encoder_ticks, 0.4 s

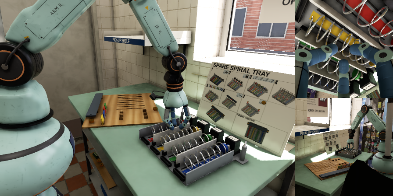R joints 20 36 108 3 27 -26, 462 -173 93, 7 -3 -100, 100 6 7, 24, tips 0 -20 147, 17 10 147, -17 10 147. Torso joints 313. Base. Camera 8 -653 451, 52 78 -35, 83 -56 0
2275,2461,3279,2081,2351,1757,24,0,-20,147,17,10,147,-17,10,147,313,0,0,2048

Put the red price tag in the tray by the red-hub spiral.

2150,2410,3396,2051,2296,2145,24,0,-20,147,17,10,147,-18,10,147,313,0,0,2048
